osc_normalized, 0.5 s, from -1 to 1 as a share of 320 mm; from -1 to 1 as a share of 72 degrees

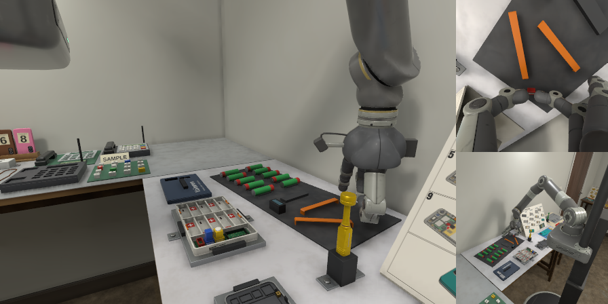R 631 -156 33, 4 3 -100, 76 65 5, 9, tips 0 -18 158, 30 111 168, 0 14 159, -30 111 168. Camera 184 -407 270, 47 85 -24, 87 -49 -3

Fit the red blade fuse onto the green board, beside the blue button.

[-0.151, 0.048, 0.089, 0.000, 0.000, 0.000, 1.00, 0.000, 0.003, 0.002, 0.000, -0.013, 0.008, 0.000, -0.004, 0.000, 0.000, -0.028, 0.017]
